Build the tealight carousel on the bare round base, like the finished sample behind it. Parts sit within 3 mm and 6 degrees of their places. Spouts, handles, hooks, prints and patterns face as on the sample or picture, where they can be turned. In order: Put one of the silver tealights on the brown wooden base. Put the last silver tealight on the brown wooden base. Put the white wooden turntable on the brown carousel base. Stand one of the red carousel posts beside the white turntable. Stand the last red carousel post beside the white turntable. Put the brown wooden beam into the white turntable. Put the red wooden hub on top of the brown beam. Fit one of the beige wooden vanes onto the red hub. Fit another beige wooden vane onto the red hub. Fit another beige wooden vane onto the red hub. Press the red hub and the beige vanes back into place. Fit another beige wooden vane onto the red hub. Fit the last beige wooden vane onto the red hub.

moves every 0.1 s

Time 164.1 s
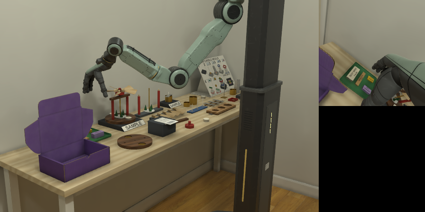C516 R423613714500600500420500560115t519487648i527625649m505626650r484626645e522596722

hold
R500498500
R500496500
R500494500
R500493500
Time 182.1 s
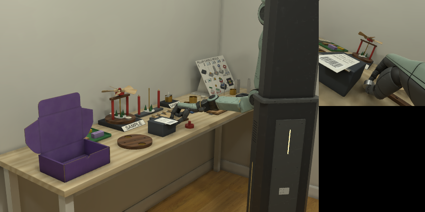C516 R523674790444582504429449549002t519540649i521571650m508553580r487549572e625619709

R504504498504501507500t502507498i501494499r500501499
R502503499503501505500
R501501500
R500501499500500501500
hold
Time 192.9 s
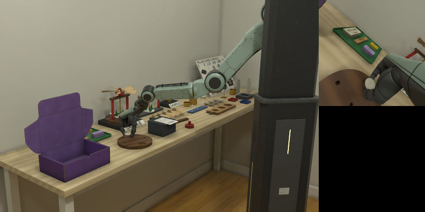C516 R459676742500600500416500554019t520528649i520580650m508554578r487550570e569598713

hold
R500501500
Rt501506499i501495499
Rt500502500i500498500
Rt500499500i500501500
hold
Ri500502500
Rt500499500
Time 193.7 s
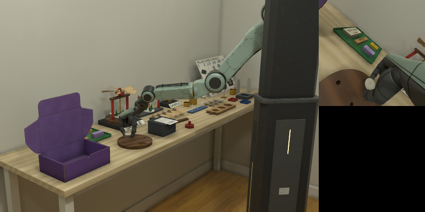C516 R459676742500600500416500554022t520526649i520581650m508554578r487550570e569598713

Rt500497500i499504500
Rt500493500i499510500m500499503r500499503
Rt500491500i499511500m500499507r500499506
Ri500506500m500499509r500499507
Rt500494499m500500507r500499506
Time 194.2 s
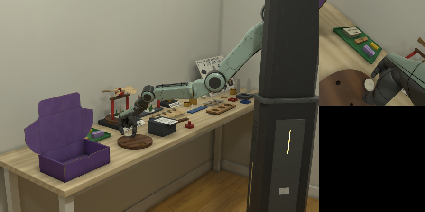C516 R459676742500600500416500554034t519519649i519592650m508553584r487549575e569598713

Rm500500505
Rr500500502
Rt500502500r500500501
Rt500503501r500500501
Rt500504501
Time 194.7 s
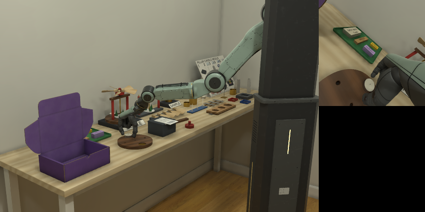C516 R459676742500600500416500554035t519517649i520591650m508553589r487548579e569598713

hold
Rt500503500
R500496501t500503500
R501490501
R503484501t500501500
R507480502
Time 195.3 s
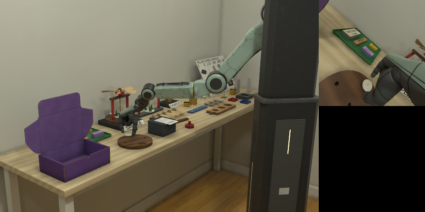C516 R460672742500600500416500554031t519521649i520591650m508553589r487548579e571600713

R517478506500502500500
R530479510499504500500
R539481513499505500500
R544483515500506499500
R546484515500507499500
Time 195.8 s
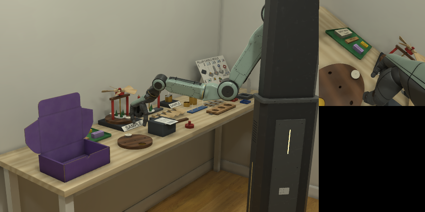C516 R474662747499600500419499559031t519521649i520591650m508553589r487548579e587609712

R546485515500507499500
R546486515500506499500
R546485516500506499500
R546485516500507499500
R546486517500507499500
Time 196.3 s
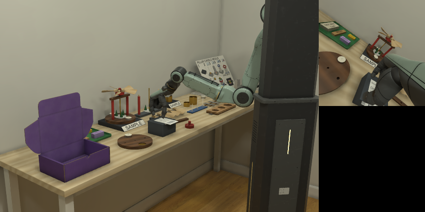C516 R502652756499600500428499570031t519521649i520591650m508553589r487548579e606616710

R545487516500507499500
R544489515500506499500
R538494514500505499500
R530499511500503499500
R519504507500502499500
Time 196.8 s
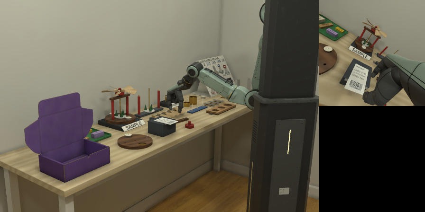C516 R524647764499600500435499576031t519521649i520591650m508553589r487548579e620619707

R509508503
hold
hold
hold
hold
hold
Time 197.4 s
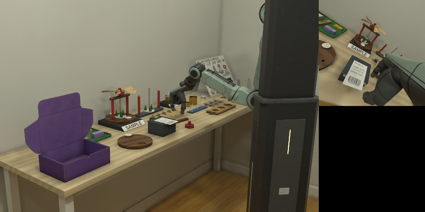C516 R526649764500600500436500577031t519521649i520591650m508553589r487548579e622619706

hold
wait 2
B503500497
B512500490
B524500479
B536499468
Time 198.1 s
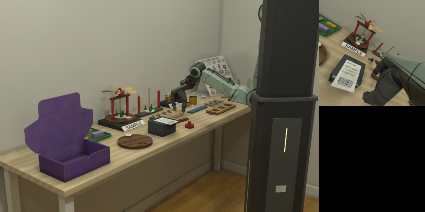C516 R529649775500600501439499580031t519521649i520591650m508553589r487548579e622619712

B545498459
B551498456
B552498456
B551498455
B547498459
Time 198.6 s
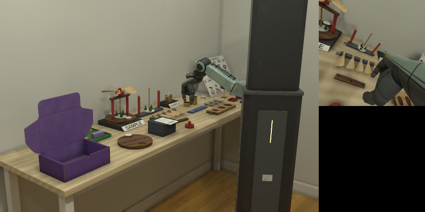C516 R544649817500600500453500588031t519521649i520591650m508553589r487548579e626619740

R500500500 B539499466
B529499475
B517499485
R499498496 B507500497
B504500509
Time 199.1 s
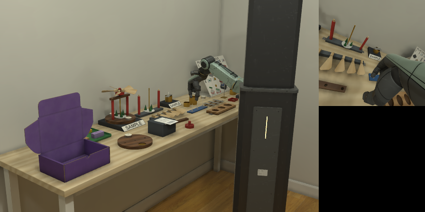C516 R554649837500600500460500591031t519521649i520591650m508553589r487548579e630619755

B510500519
R500501501 B517500529
R500502503 B524500538
B529501547
B533501554
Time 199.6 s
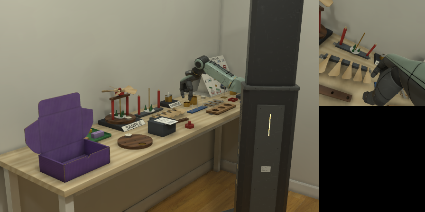C516 R541649837500600500447500585031t519521649i520591650m508553589r487548579e628619764

R499500499 B535502558
B537502561
B538502562
B538502561
B537502559
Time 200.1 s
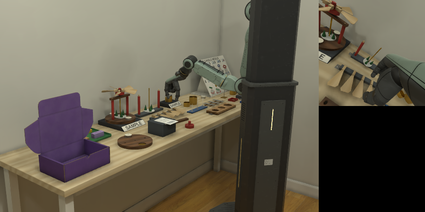C516 R519649833500600500429500570031t519521649i520591650m508553589r487548579e621619782

B534502555
B530502549
B525501541
B520501531
B515501523
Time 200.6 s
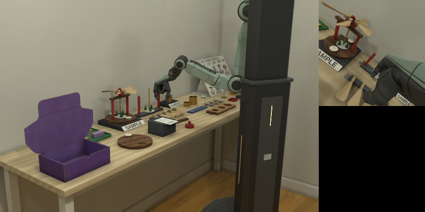C516 R505649827500600500418500558031t519521649i520591650m508553589r487548579e612619795

B508500512
R501499500
R501499500
hold
hold
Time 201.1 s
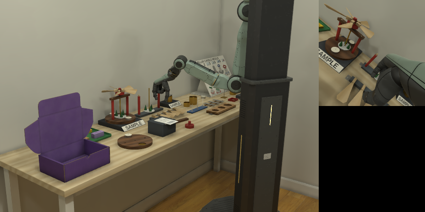C516 R504649827500600500418500557031t519521649i520591650m508553589r487548579e611619796

hold
R501496502
R504491505
R509491515500501500500
R515494527500503500500
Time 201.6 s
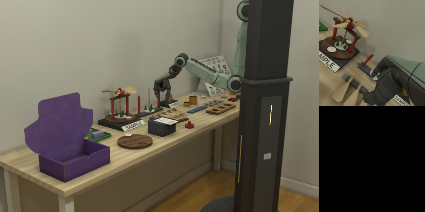C516 R507646832500600500419500558031t519521649i520591650m508553589r487548579e611619797

R521499537500507500500
R525502544500510500500
R527505546500512500500
R527506546501513500500
R526507546501514499500
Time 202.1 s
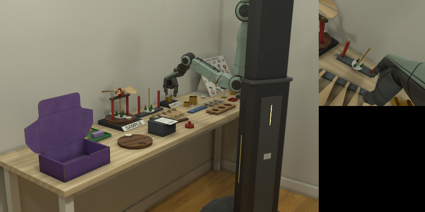C516 R521648856499600499432500574031t519521649i520591650m508553589r487548579e615619797

R526507546501515499500
R526507547501514499500
R527507547501514500500
R527507546501514500500
R526506546501514499500
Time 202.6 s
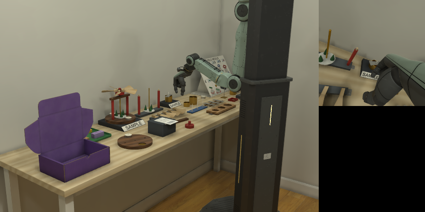C516 R536652882499600499454501589031t519521649i520591650m508553589r487548579e614619800

R526506547501514499500
R526507547501515499500
R526507547501515500500
R526506547501514500500
R527506547501514499500
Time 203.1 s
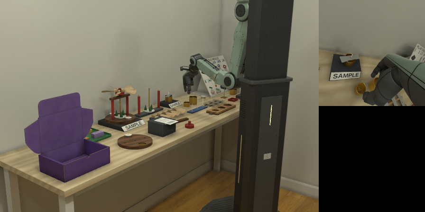C516 R550656908499600499480501598031t519521649i520591650m508553589r487548579e610618810

R526506547501514499500
R526506547501514499500
R526506547501514499500
R526506547502514500500
R526506547502514500500
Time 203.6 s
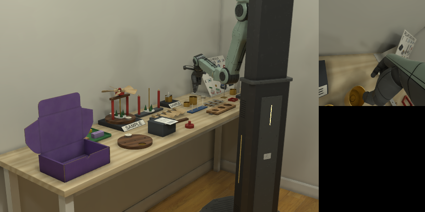C516 R565660934500600499507501600031t519521649i520591650m508553589r487548579e606614825

R526506547501514499500
R526506547501514499500
R526507547501513499500
R525509545501511500500
R521511538501508500500
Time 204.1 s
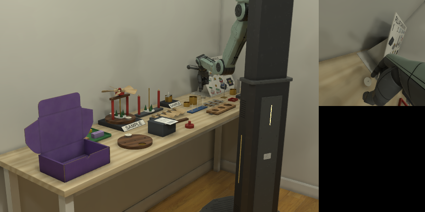C516 R580664959500600499530501595031t519521649i520591650m508553589r487548579e603604846

R516512529501505499500
R509511518
R503510508
R500506502
R499501500501500500500
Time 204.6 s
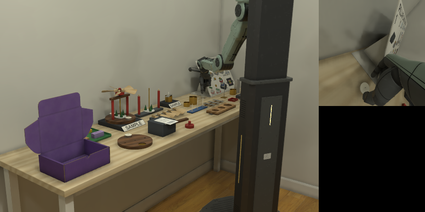C516 R584669965500600499533500595031t519521649i520591650m508553589r487548579e603598854

hold
hold
R500505500
R501510500
R502516500
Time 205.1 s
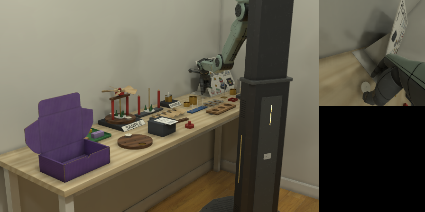C516 R584672965501600500532500595031t519521649i520591650m508553589r487548579e603598855

R502521499501500501500
R501518499
R500511500
R500505500
hold
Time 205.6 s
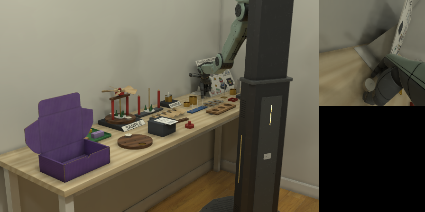C516 R585680965500600500532500595031t519521649i520591650m508553589r487548579e603597856

R500500500
hold
Rt500502500i500497500
Rt500505500i500494500
R500499500500501499500
Rt500505500i500494500
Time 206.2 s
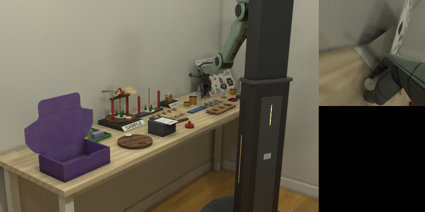C516 R584679965500600501533499594025t520525649i520586650m508553589r487548579e602596856

Rt500505500i500494500
Rt500505500i501494500
Rt500505500i501494500
Rt500503499i500496499
Rt500506498i500493498m500500497r500500497
Ri501493498m500500496r500500496
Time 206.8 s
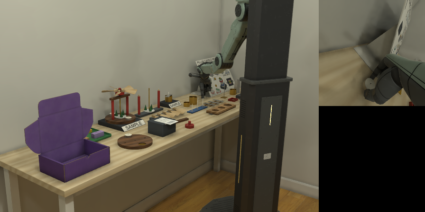C516 R585679965501600500533499594019t520528649i520581650m508553587r487548578e602596856

Rt500508499i501492499
R500499500m500500496r500500497
R500494500t501508499m500500496r500500497
R500488499
R498479495m500500496r500501497
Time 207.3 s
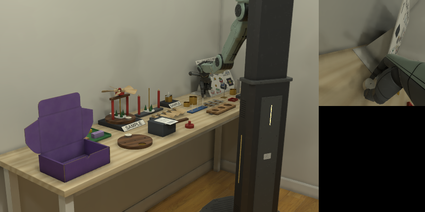C516 R585677965501600501533499594019t520529649i520581651m508553582r487548573e603597855

R494471491499499500500
R489470482499497500500
R485472474500496500500m500501498r500501498
R481477467500495500500
R476481461499493500500
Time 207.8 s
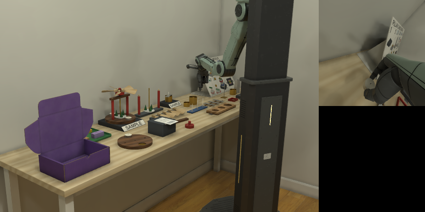C516 R577660952500600501526499596019t520529649i520581651m509554578r487550570e603606842

R473486456499492500500
R473490454499491500500
R473494454499489500500
R473496454499489500500
R473498453499490501500
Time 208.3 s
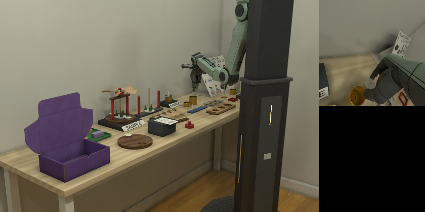C516 R562656926500600501508499600019t520529649i520581651m509554578r487550570e605614824

R473499453499490501500
R473500453499489500500
R474500452499489500500
R474499453499490500500
R474499453499489500500
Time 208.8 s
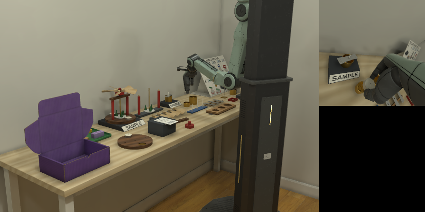C516 R547655900500600501488499599019t520529649i520581651m509554578r487550570e609618808

R475500452499489500500
R475499452499490500500
R475499452499490501500
R476500452499489501500
R476499451499489500500
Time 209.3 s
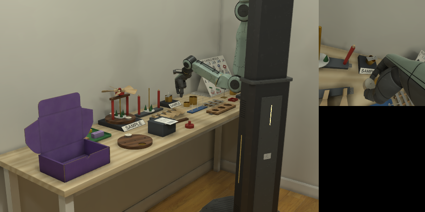C516 R533654874500600501469499595019t520529649i520581651m509554578r487550570e615619799

R476499451499489500500
R477499451499489500500
R478499451498490500500
R478499450498490500500
R478499450499489501500
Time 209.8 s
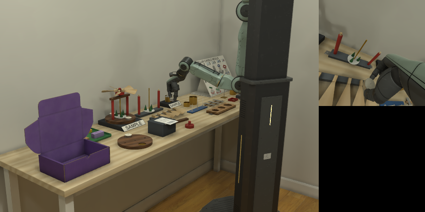C516 R521653846500600501451499587019t520529649i520581651m509554578r487550570e618620795

R479500450499489501500
R480500450499489500500
R480499450499489500500
R480499449499489500500
R480499449499490500500
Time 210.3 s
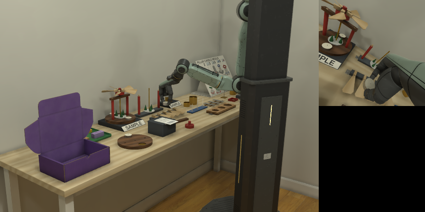C516 R510653819500600501434499575019t520529649i520581651m509554578r487550570e617620794

R481499449499490500500
R482499448498489500500
R482499448498489500500
R482498448499489500500
R483499448499489500500
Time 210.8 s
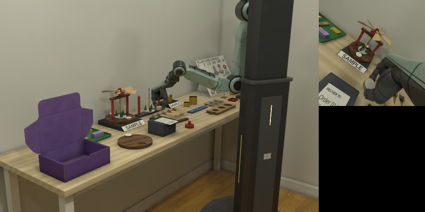C516 R500652790500600501420500561019t520529649i520581651m509554578r487550570e609619792

R483499448499490500500
R484499448499490500500
R484499448499489500500
R484498448499489501500
R485499449499490501500
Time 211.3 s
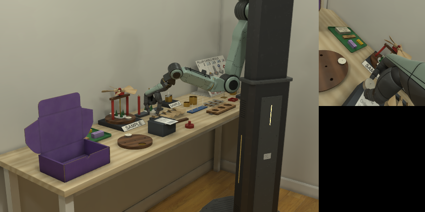C516 R492651761500600501410500544019t520529649i520581651m509554578r487550570e598617785

R486500448499490500500
R486502448499489500500
R486504449499489500500
R486508449499490500500
R486512450499491501500
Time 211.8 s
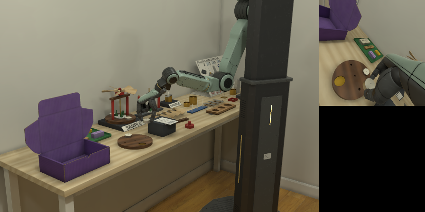C516 R484654733501600501403500526019t520529649i520581651m509554578r487550570e587612774

R488519453499493501500
R489526458499495500500
R492531468499496500500
R495533481
R498528491499499501500
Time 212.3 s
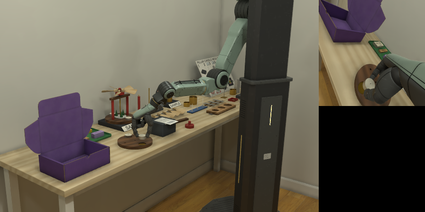C516 R479668715501600501402501518019t520529649i520581651m509554578r487550570e580606764

R499518498
R500509501
R500504501
hold
R500500500
hold
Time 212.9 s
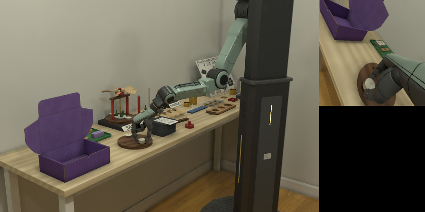C516 R479673715500600500402500518019t520529649i520581651m509554578r487550570e579606764

R500502500
R501505501
R501507501
R500507501
R500504500
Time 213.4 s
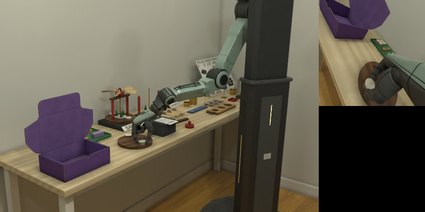C516 R479676715500600500402500518019t520529649i520581651m509554578r487550570e579605764

hold
hold
Rt501505499i501494498
Rt500501500i500498500
R500500500t500499500i500501500
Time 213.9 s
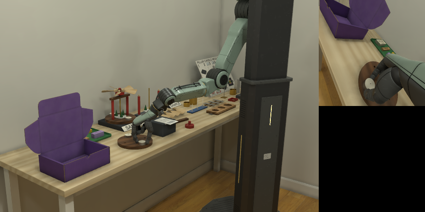C516 R479676715500600500402500518020t520528649i520581650m509554578r487550570e579605764

hold
Rt500499500i500501500
Ri500502500
Rt500497500i499504500
Rt500494499i499510499m500499504r500499503
Rt500493500i499512499m500499507r500499506
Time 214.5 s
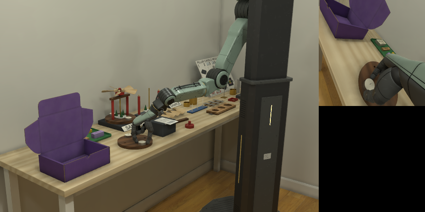C516 R479676715500600500402500518026t520524649i519586650m509553578r487550570e579605764

Rt500496500i500508499m499499509r500499507
Rt500499500i500501500m499500507r500499506
Rt500501500r500499504
Rm500500502
Rt500501500i500498500m500500502
Rr500500501
hold
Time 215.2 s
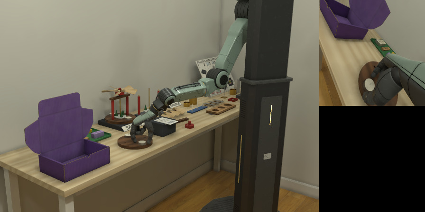C516 R479676715500600500402500518031t520521649i519591650m508552589r487548579e579605764

hold
R500495500t500502500i500498500
R501488501t500505500i500495500
R503480508t500509500i501491500
R505475517t500511500i501489500
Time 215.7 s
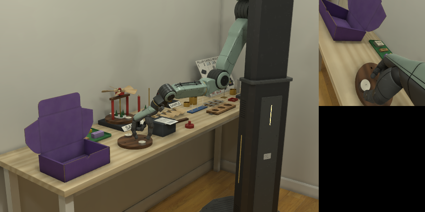C516 R480669717500600500402500518022t520528649i520585650m508552589r487548580e580607765

R509476531t500503499i500497499m500500499
R513480543t500499500i499500500m500500501
R514483549t499500500i500498500m500500501
R514485550501500500500t500501500i500499500m500500501
R513487551501500501500t500508498i501492498m500500497r500501498
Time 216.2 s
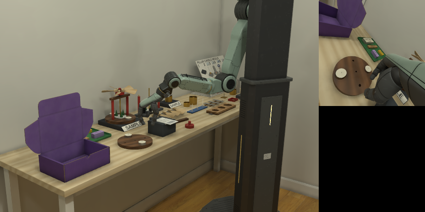C516 R487659742499600500402499518016t519531649i520581650m508552590r487548580e592614779

R512487551t500502500i500498500m500500499r500501500
R511487552t500502500i500499500
R510486553t500505499i500496499m500500499r500500498
R509486552501499500500t500500501i500500501m500500501r500499501
R508487552t500502500i500498500r500499500
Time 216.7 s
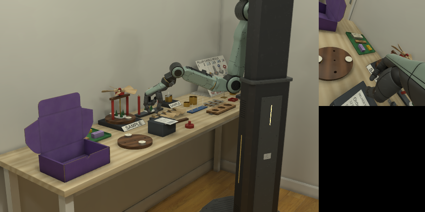C516 R493651771498600500401498517010t520536648i521577650m508552588r487548579e604618789

R506487552t500497501i500504501r500500502
R504486552500500501500i500501500
R502486552
R501486552501500500500
R499485552
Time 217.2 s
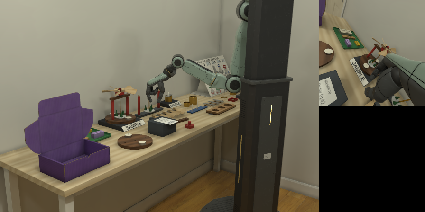C516 R494643800497600500401497516012t520534649i521579650m508552589r487549580e607619795

R497486552501500500500
R496486552501500501500
R495486552
R493485552
R492486552501500500500
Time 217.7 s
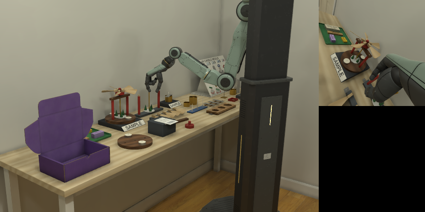C516 R491635829496600500401496516012t520534649i521579650m508552589r487549580e598617802

R491487551
R490488551501500501500
R489490552
R489495551
R491507544
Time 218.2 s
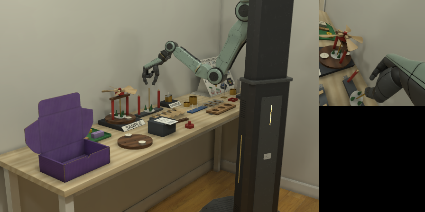C516 R486631858495600501401495515012t520534649i521579650m508552589r487549580e586611815

R493518534
R496526518
R499528504
R500523498
R500515498
